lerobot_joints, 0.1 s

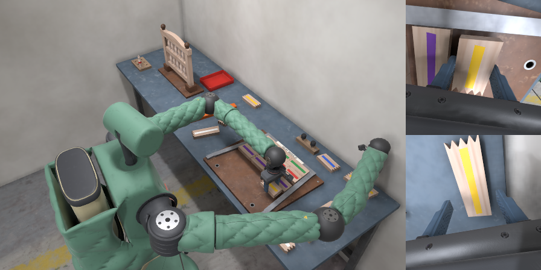R joints 86 29 -87 53 -94 87 112, 1042 -300 813, 0 0 -100, 100 4 0, 73. L joints 81 20 -87 109 81 -92 2, 643 -106 805, 0 0 -100, -100 -5 0, 54. Torso joints 538. Camera -50 -843 2068, 32 66 -68, 88 -48 -6
{"right_j1.pos": 85.7, "right_j2.pos": 28.8, "right_j3.pos": -87.4, "right_j4.pos": 53.2, "right_j5.pos": -93.5, "right_j6.pos": 87.4, "right_j7.pos": 111.9, "right_grip.pos": 66, "left_j1.pos": 80.7, "left_j2.pos": 20.1, "left_j3.pos": -87.3, "left_j4.pos": 109.4, "left_j5.pos": 80.9, "left_j6.pos": -92.4, "left_j7.pos": 1.6, "left_grip.pos": 49, "t1.pos": 537.6}

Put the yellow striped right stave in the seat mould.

{"right_j1.pos": 84.6, "right_j2.pos": 28.3, "right_j3.pos": -87.8, "right_j4.pos": 52.3, "right_j5.pos": -94.0, "right_j6.pos": 86.5, "right_j7.pos": 111.6, "right_grip.pos": 66, "left_j1.pos": 79.4, "left_j2.pos": 20.1, "left_j3.pos": -88.1, "left_j4.pos": 108.7, "left_j5.pos": 79.2, "left_j6.pos": -91.4, "left_j7.pos": 1.2, "left_grip.pos": 38, "t1.pos": 537.5}
